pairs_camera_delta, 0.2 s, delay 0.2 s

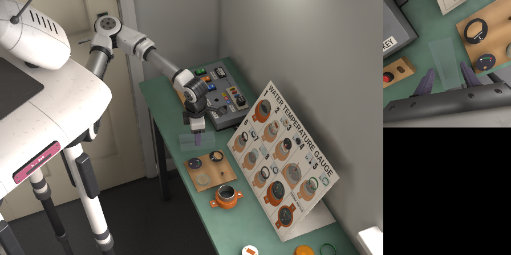R 18 27 1905, 3 66 75, 11 75 -65, 58. Base. Camera 1514, -3 -65 -76

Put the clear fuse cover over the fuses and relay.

position x=+0 y=+6 z=+6 grip=-40 | base forward=+0 left=+0 turn_left=+0.0
